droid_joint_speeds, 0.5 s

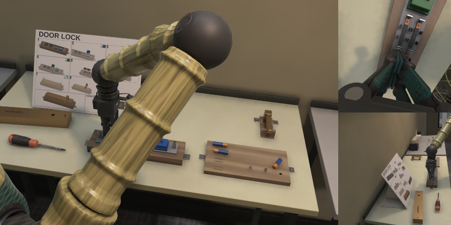R joints 141 26 36 120 -56 -52 142, 623 -111 69, 1 0 -100, -99 -13 -1, 0. Torso joints 520. Base. Camera -260 -536 910, 76 19 -62, 28 -96 5

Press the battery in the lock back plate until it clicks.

[0.06, 0.01, 0.02, 0.00, 0.05, -0.05, -0.03, 1.00, -0.001, 0.000, 0.000, 0.000]
